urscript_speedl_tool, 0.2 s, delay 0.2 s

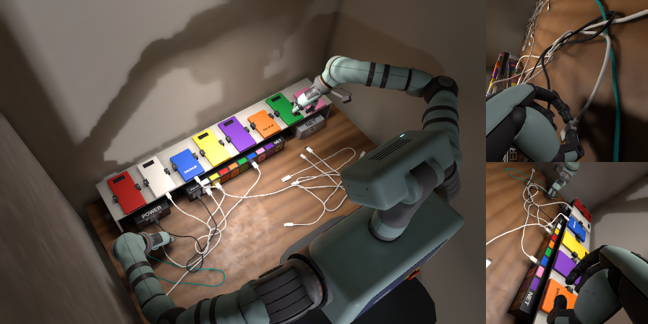R 225 1030 859, -3 100 9, -94 0 -33, 10, tips 15 24 90, 14 55 91, 5 37 63. L -239 1263 490, -15 95 26, -87 0 -50, 2, tips 15 -29 90, 19 -49 91, 6 -37 56. Base. Camera 2074, 2 84 54, 100 -2 0

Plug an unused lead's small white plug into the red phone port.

speedl(in_tool([0.000, 0.000, 0.000, 0.00, 0.00, 0.00]), a=5) # right
rq_move(225) # right
set_thumb([0.000, 0.000, 0.000]) # right
set_index([0.000, 0.000, 0.000]) # right
set_middle([0.000, 0.000, 0.000]) # right
speedl(in_tool([0.000, 0.000, 0.000, 0.00, 0.00, 0.00]), a=5) # left
rq_move(255) # left
set_thumb([0.000, 0.000, 0.000]) # left
set_index([-0.001, -0.001, 0.005]) # left
set_middle([0.000, 0.000, 0.000]) # left
set_base([0.000, 0.000, 0.00])
